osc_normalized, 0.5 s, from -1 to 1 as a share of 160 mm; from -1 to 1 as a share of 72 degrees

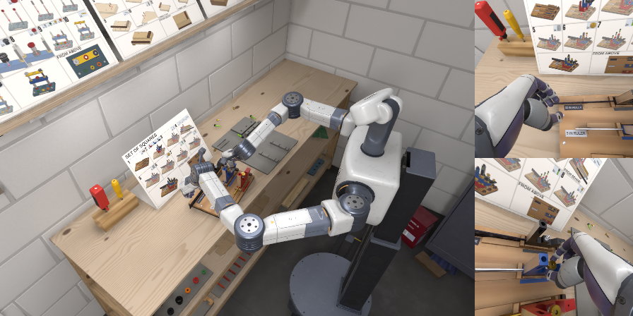R 624 -54 91, 0 1 -100, 85 -53 0, 6, tips 15 32 124, 16 62 125, 6 44 68, -9 40 60, -21 39 55. L 690 153 148, -13 -40 -91, -94 -25 24, 18, tips 15 -31 124, 21 -64 125, 4 -63 125, -12 -64 122, -27 -66 110. Base. Camera 172 970 1253, 26 -67 -70, -93 -36 -1

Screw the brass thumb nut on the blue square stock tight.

[0.000, -0.004, 0.006, -0.003, 0.003, 0.082, 0.79, -0.010, -0.051, 0.011, -0.007, 0.046, 0.011, 0.000, 0.001, 0.015, 0.001, -0.001, 0.016, -0.002, 0.008, 0.000, 0.000, 0.000, 0.000, 0.000, 0.000, 0.000, 0.62, 0.000, 0.000, 0.000, 0.000, 0.000, 0.000, 0.000, 0.000, 0.000, 0.000, 0.000, 0.000, 0.000, 0.000, 0.000, 0.000, 0.000, 0.000]
